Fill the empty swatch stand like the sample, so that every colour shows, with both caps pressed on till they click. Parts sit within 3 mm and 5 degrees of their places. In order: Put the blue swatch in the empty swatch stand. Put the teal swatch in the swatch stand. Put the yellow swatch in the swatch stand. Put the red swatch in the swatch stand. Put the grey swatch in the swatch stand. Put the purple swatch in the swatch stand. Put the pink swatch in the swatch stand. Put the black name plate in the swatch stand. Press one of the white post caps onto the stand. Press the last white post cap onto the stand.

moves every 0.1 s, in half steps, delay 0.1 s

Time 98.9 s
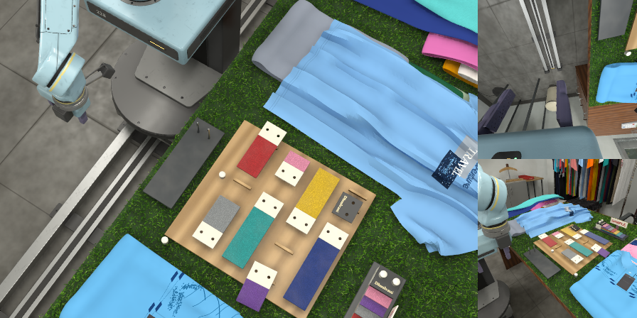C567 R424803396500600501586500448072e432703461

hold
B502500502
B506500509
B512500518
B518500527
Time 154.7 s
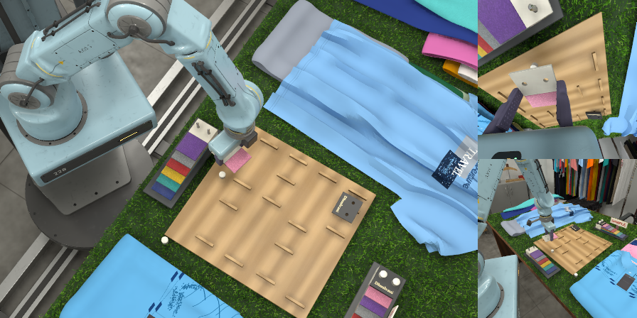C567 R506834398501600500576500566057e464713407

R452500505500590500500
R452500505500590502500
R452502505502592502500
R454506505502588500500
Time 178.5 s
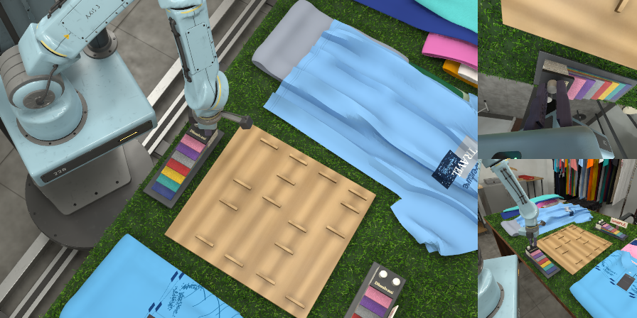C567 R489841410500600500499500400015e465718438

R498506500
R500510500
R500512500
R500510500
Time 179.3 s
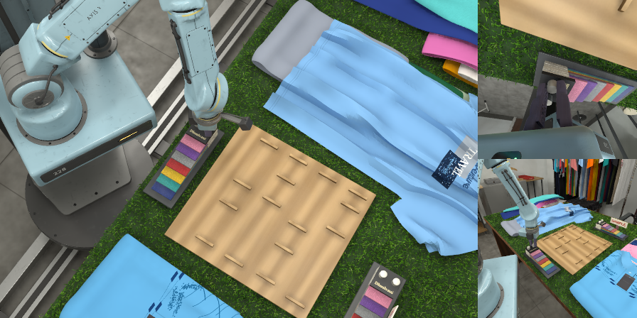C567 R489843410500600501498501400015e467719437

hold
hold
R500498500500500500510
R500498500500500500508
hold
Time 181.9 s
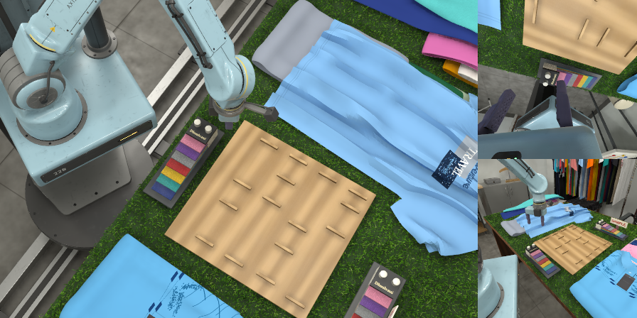C567 R502815402500600500498500400072e455710440

done
